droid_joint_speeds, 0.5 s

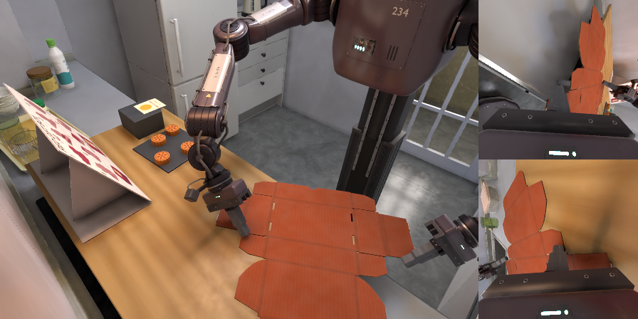R joints 76 21 -101 56 -42 29 -63, 608 -11 106, 2 65 -76, 29 -73 -62, 0. L joints 45 93 -101 117 9 4 -43, 397 307 93, 61 -46 -64, 37 -55 75, 0. Torso joints 863. Camera 938 313 711, -54 -55 -64, -71 70 -1

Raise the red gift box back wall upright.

[0.00, -0.10, 0.00, -0.01, 0.00, -0.04, 0.02, 1.00, -0.10, 0.12, -0.10, 0.09, 0.20, -0.02, -0.02, 1.00, 0.000]
